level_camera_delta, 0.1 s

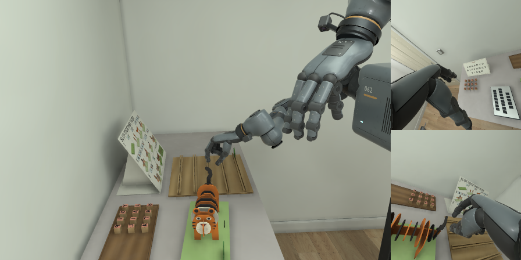R 54 489 1010, -28 96 2, -84 -26 47, 0, tips 17 39 124, 26 72 125, 6 36 72, -13 35 64. L 199 170 493, 0 100 0, 83 0 56, 96, tips 17 13 122, 29 -106 123, 6 -107 125, -18 -107 121. Base. Camera 701, -2 34 94, 100 4 0

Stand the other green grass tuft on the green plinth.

R500502554500499500500t500500500i500500500m500500500r500500500 L500500500500500500500 B500500500
